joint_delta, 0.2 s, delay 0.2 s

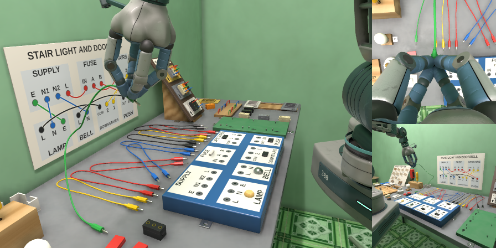R joints -43 64 3 96 11 61 141, 561 -78 290, 28 -21 -94, -96 -14 -25, 2, tips 0 -12 158, 13 0 159, 0 9 157, -9 0 157. Torso joints 571. Base. Camera 551 448 396, -16 -93 -33, -98 18 -5

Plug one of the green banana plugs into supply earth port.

R429658315796428287470498t500522486i468500478m500473481r527500480 B500500500
